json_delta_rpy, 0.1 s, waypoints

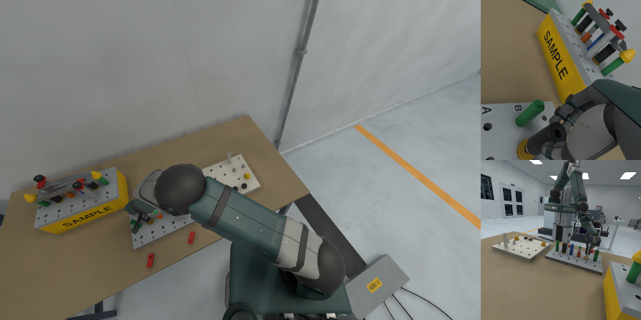R 278 617 111, -1 1 -100, 37 93 1, 21, tips 15 28 124, 24 64 125, 6 64 125. Base. Head 0 54. Camera 13 173 898, 59 0 -81, 0 -100 0

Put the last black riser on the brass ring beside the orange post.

{"arm": {"position": {"x": -0.1, "y": -0.4, "z": -9.2}, "rotation": {"roll": 0.1, "pitch": 0.2, "yaw": 0.1}, "grip": 0.07, "thumb": {"thumb_x": 1.9, "thumb_y": 20.6, "thumb_z": -6.8}, "index": {"index_x": -2.0, "index_y": -11.8, "index_z": -3.9}, "middle": {"middle_x": -0.1, "middle_y": -8.4, "middle_z": -3.5}}, "head": {"pan": -0.4, "tilt": 0.0}}
